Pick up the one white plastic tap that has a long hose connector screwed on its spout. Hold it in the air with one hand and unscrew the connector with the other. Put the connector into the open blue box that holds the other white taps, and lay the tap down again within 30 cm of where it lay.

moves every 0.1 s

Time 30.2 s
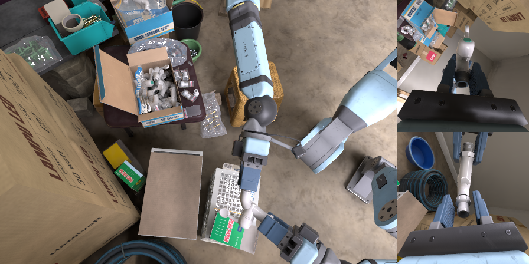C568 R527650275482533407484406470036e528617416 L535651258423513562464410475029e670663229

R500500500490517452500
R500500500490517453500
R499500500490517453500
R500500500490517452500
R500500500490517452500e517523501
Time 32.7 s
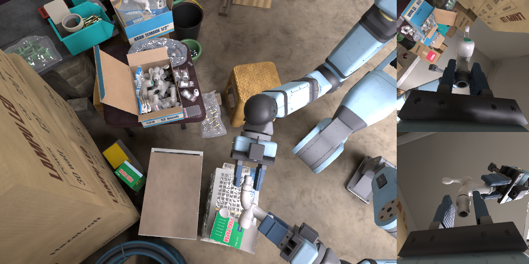C568 R527650275482533407598503482036e605681372 L535651258423513562464410475029e670663229

hold
R500500500500500500464
hold
hold
hold
R500500500500499504500
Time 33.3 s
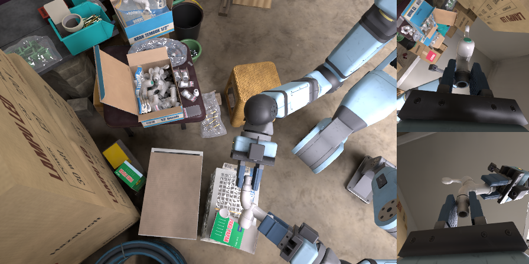C568 R527650275482533407598504482024e605681372 L535651258423513562464410475029e670663229

R500500500504493521500
R500500500508487538500
R500500501510484545500
R500499500510483547500
R500499500510483547500e461483542
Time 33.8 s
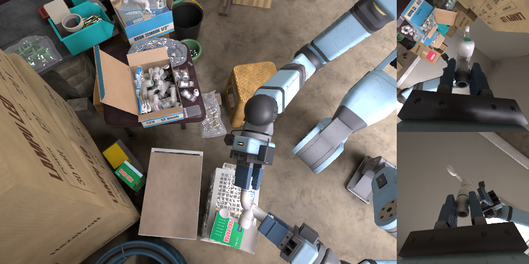C568 R527650275481533408569571512024e592678388 L535651258423513563464410475029e670663229

R500500501510483547500
R500500501510483547500
R500500500510483547500
R500500500510483546500
R500500500510483547500
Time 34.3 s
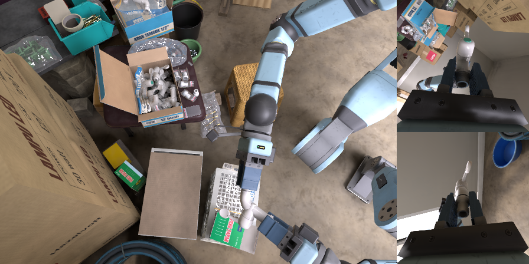C568 R527650275481533407480591536024e570665407 L535651258423514563464410475029e670663229

R500500500510484547500
R501500501510484546500
R500500501510483546500
R500500500510483546500
R500500500510484547500
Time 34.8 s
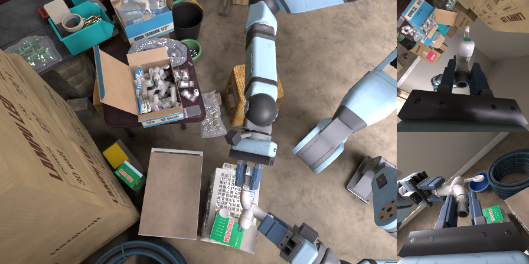C568 R527650275481532407409530529024e549646417 L535651258423514563464410475029e670663229

R500500500510484547500
R500500501510484546500
R500500501510484546500
R500500500510484547500
R500500500510484547500
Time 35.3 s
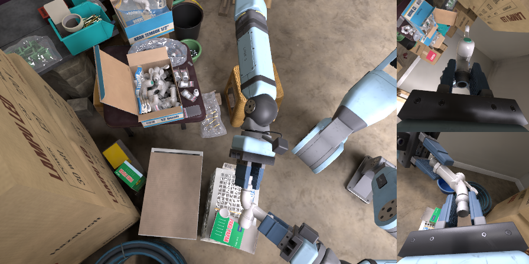C568 R527650276481532407419442496023e537630419 L535651258423513563464410475029e670663229

R500500500510484546500
R500500500510484546500
R500500500510484547500
R500500500510484547500
R500500500510484547500
